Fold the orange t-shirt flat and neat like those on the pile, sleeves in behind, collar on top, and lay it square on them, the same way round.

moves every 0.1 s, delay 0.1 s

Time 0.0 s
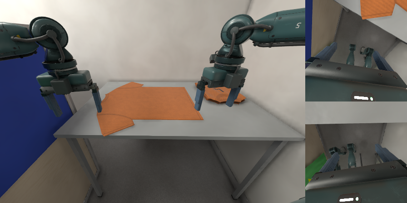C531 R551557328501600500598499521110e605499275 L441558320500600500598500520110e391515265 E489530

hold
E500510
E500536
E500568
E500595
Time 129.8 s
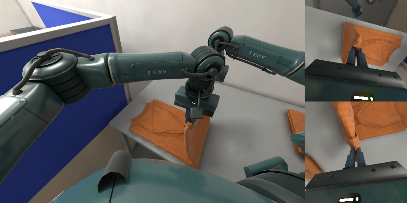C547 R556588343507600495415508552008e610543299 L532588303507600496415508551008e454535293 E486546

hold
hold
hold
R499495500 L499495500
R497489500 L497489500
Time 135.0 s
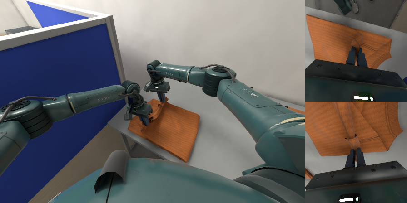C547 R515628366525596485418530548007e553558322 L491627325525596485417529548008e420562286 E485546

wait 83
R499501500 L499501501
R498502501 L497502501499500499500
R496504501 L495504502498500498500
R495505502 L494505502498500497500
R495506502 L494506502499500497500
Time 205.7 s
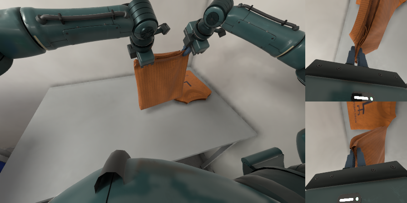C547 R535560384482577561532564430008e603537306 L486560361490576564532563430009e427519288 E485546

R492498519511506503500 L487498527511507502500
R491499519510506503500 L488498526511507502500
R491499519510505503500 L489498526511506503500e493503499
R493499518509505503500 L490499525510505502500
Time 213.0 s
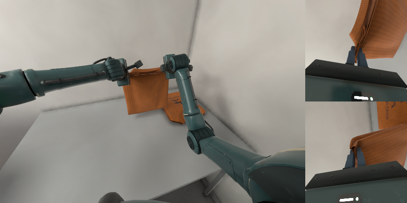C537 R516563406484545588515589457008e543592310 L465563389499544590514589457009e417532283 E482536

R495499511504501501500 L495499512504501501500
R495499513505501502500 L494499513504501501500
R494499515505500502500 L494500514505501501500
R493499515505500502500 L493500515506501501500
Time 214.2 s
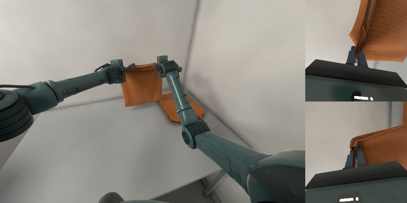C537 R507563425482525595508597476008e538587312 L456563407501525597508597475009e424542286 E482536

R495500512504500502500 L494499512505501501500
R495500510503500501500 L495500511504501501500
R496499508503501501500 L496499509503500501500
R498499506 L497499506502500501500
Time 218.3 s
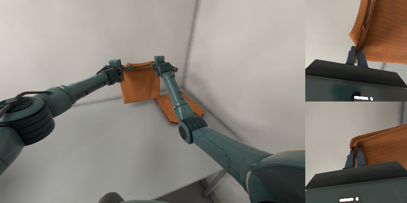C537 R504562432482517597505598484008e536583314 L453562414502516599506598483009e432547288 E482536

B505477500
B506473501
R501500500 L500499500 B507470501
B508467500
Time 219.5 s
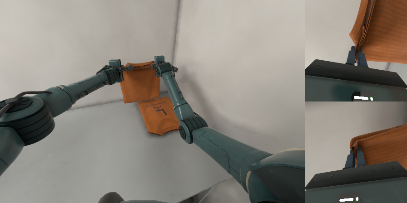C537 R504562432481517597505598484008e535583314 L453562414502516599506598483009e432547288 E482536

B508468501
B507471501
B506474500
B506478500
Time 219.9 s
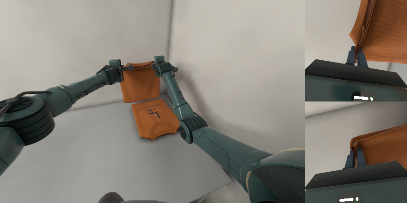C537 R504562432481517597505598484008e534583313 L453562414502516599506598483009e430547287 E482536

B505481500
B503485500
B502490500
B501494500
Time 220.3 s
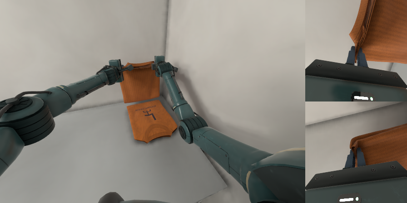C537 R504562432481517597505598484008e535583314 L453562414502516599506598483009e431547288 E482536

hold
hold
hold
hold
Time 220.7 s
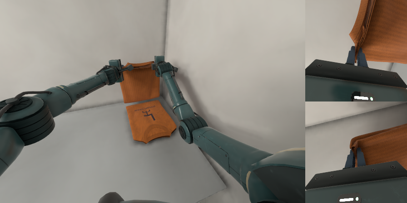C537 R504562432481517597505598484008e536583314 L453562414502516599506598483009e432547288 E482536

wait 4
L500500500
hold
R500501501 L500501501
R499502502501500500500 L499502502501501500500
R499503503502500500500 L498503503502501500500
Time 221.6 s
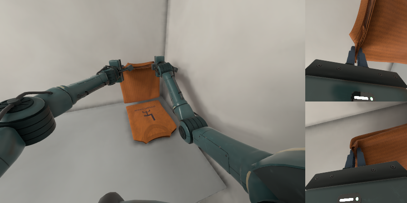C537 R504563432481517597506599484008e535583314 L453563415503516599506599484009e432547288 E482536

R498505504502500501500 L498504504503501501500
R498507504502500501500 L498507505
R499508503 L499509504502501501500
R500509502 L499508502
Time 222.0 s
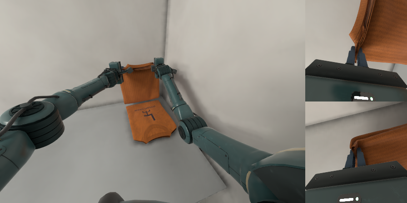C537 R503566434481514597505599486008e535583314 L452566417504513599504599487009e437551288 E482536

R500509501501501500500 L499509501
R500509501 L499508500
R500508500 L500509500
R500506500 L500507500500500500500
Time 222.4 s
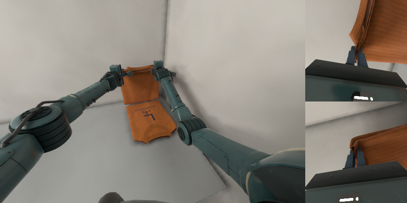C537 R503569434482514597505599487008e535584313 L452569417504513599504599487009e439553288 E482536

R501505500 L500504500
R501505499 L500503499
R502505498 L501505498500499500500
R502506496499500500500 L501506496499499500500
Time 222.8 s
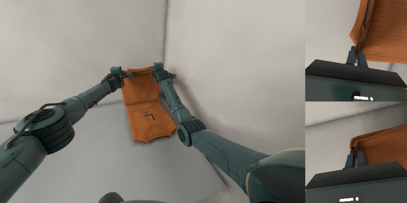C537 R503572434482514597505599487008e535585312 L452572417504513599504599487009e440555288 E482536

R503508495 L502507495499499500500
R503510494499500500500 L502509494499499500500
R504511493499500500500 L503511492499499499500
R504511491499500500500 L504511490499498500500
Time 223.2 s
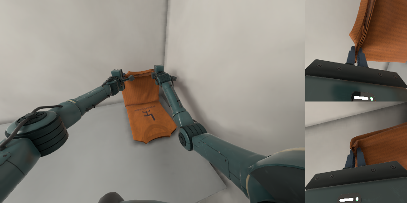C537 R504575432482515597505599485008e536589310 L453576414502515599505599485009e435557288 E482536

R504511489499500500500 L504511489499498500500
R505512488499500499500 L504511489499498500500
R505512488499500499500 L504512488499497500500
R504513488498500500500 L505513487498497500500
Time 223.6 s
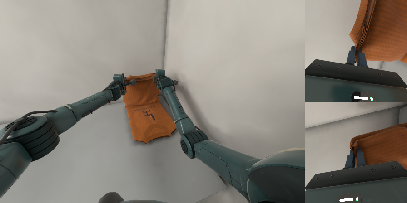C537 R506581427481517597506598483008e537594307 L455581410499517599506598483009e429559286 E482536

R505513487498501500500 L505513487498498500500
R505513487498501499500e508512490 L504512487498498500500
R504513488498500499500e509511491 L504512487498498500500
R505512489 L504512488498498500500
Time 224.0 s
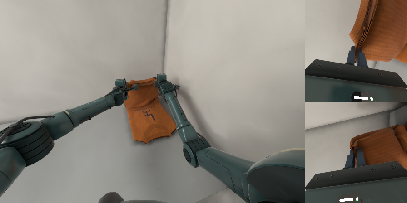C537 R508586421482521596507598480008e540600302 L457586404495520598507598480009e425562285 E482536

R504512488498500500500 L505512489498498500500
R504510489 L504511489499498500500
R504509490499500499500 L503510489499498500500e496502498
R504510491498500499500 L503509491498499499500
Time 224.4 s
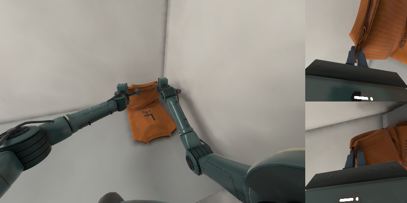C537 R510592416482523596508597478008e543605297 L459592398492523597508597478009e422565283 E482536

R503508492 L503507492498499500500
R502506493 L502507493499499500500
R502505495499500500500 L502505495
R501503497 L501503497
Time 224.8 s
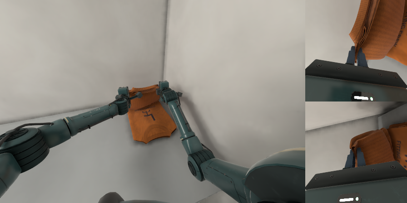C537 R511595413482525595508597476008e544607294 L460595395491525597508597476009e421566283 E482536

hold
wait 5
L501500500
hold
hold
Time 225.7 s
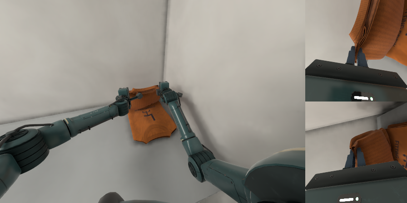C537 R511595412482526595508597476008e544608294 L460595395491525597508597476009e421567283 E482536

hold
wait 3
R501502497 L500502497499499500500
R502504495 L501504495
R503506493499500499500 L502505493499499500500
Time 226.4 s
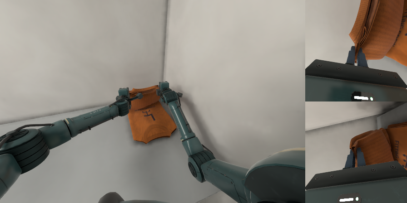C537 R511595412482525595508597476008e544608294 L460596395491525596508597476009e421567282 E482536

R504506491 L503506491499499500500
R504508490499500500500 L504508489499499500500
R504510489498500500500 L504509488498499500500
R505510488498500500500 L505510488498499500500
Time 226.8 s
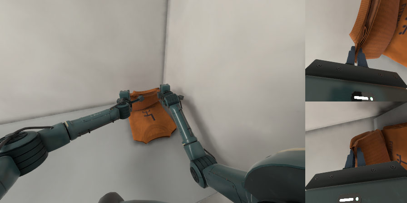C537 R512598408482527595509596474008e546610290 L462598391490527596509596474009e420568282 E482536

R505511486498499500500 L505511487498498500500
R505512485498499499500 L505512485498498500500
R505512485498500499500 L505512485498499500500
R506513485498500500500 L505513485498499499500
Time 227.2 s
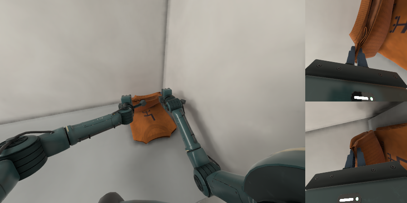C537 R515604401481530593510595471008e549615284 L464604384487530594510595471009e419572280 E482536

R506514485498500500500e511508487 L505514484498498499500e498505498
R506514484498499499500e512507487 L506514484498498500500
R506514484497499499500 L506514484497499500500
R505514484 L506515484497499500500
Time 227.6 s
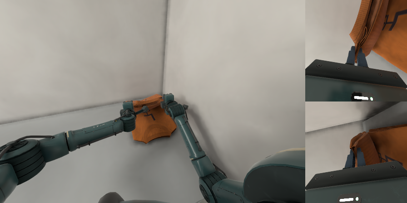C537 R517609394481534592511594468008e553617277 L466609377485533593511594468009e418574279 E482536

R505515485498500500500 L505515484497499500500
R506514486497500500500 L506514485498499499500
R506514486497499499500 L505514486498499499500
R505513486498499499500 L505514486497499500500
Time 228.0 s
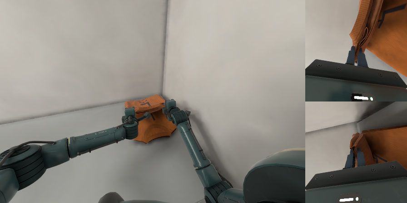C537 R520615388480537591512593465008e556620271 L469616370484537592513593465009e419578277 E482536

R505513487498500500500 L504512487
R505511488498501500500 L504511488498499500500
R504510489498500499500 L504511489498499500500
R503510490 L504510490498499500500
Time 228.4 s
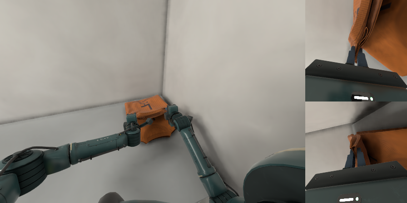C537 R522621382481540590513592462008e558621266 L471621365483540590513592462009e419581276 E482536

R503509492499500499500 L504509491
R503507493e505501494 L503507493499500499500
R502505495499500500500 L502505495499500499500
R501503497
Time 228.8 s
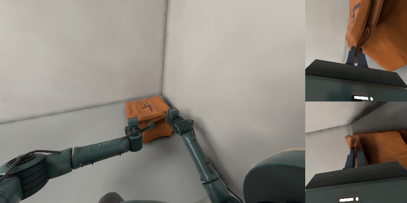C537 R523624379481541589514591461008e559622263 L472624362483541589514591461009e420582275 E482536

L500501499
hold
hold
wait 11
R501501499 L501501498
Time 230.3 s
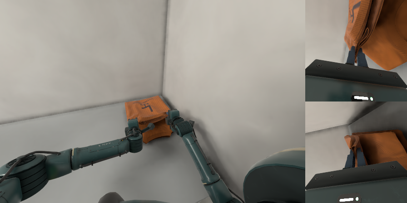C537 R523625379480542589514591460008e560622262 L472625361483542589514591460009e420583275 E482536

R502503497499500500500 L501502497499499500500
R502504495 L502504495
R502505494 L502505494499499500500
R502506493499501499500 L502506493
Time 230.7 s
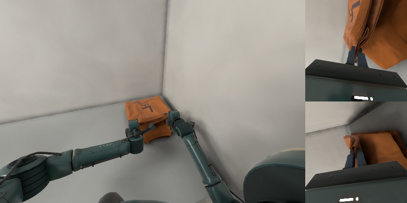C537 R524626377480542588514591460008e561622261 L473627359482543589514590459009e420584274 E482536

R503507493 L502506493499499500500e501500500
R503507493499500500500 L503506493
R503507493499500500500 L503506493499500500500
R502506493499500500500 L502507493498500500500
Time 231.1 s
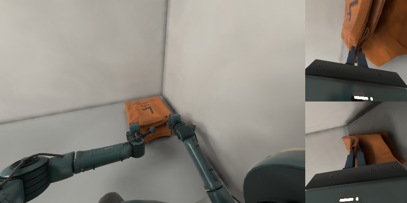C537 R525629374481544588514590458008e561622257 L474629356481544588515590459009e421585274 E482536

R501505494499500500500 L501506494
R502504495 L502505495
R501503496499500499500 L502503496499500500500
R501502498 L501501498
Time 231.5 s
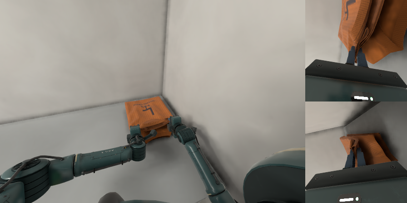C537 R526631372481544588514589458008e562622255 L475631354481545587515589457009e421586273 E482536

hold
hold
R500500500
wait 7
R500501499 L500501499
R501501498 L501501497
R501501497 L501501497
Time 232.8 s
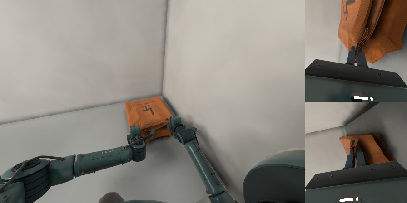C537 R526632371481545587515589457008e562622255 L475632354481545587515589457009e421586273 E482536

R501501497500500500507 L501501497500500500510
R501501498 L500501498500500500506
hold
hold
